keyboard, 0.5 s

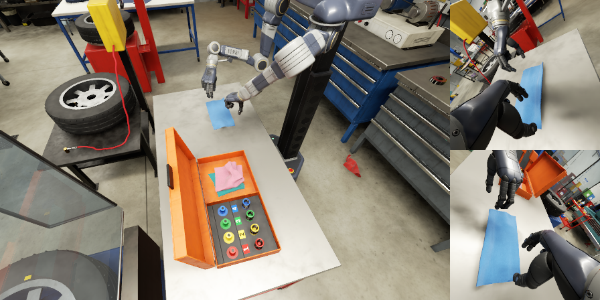R -83 724 1041, 0 100 -4, -25 -3 -97, 58, tips 15 10 124, 24 84 126, 6 84 126, -10 40 66, -22 39 60. L 44 724 883, -4 100 2, 72 5 -69, 58, tips 15 -10 124, 24 -83 126, 6 -83 125, -10 -40 66, -21 -39 60. Base. Camera 817, -1 77 63, 100 1 0

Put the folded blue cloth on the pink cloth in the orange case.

R> a8 f8 s21 i1 q18 l1 z4 thumb 0 -2 0 index 0 1 0 middle 0 2 0 L> a6 f8 w16 k1 e19 z4 thumb 0 2 0 index 0 -2 0 middle 0 -2 0
